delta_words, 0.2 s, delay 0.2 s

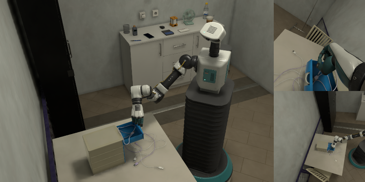R -31 1155 1271, 1 98 -21, 4 -21 -98, 0, tips 17 42 106, 19 53 107, 7 44 68, -10 41 60, -21 40 55. Camera 1415, -3 57 82, 100 5 0

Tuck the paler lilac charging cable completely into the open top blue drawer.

R left 5 up 9 near 5 cw 5 open 15t498479502i497520501m500500502r500499505l500500503
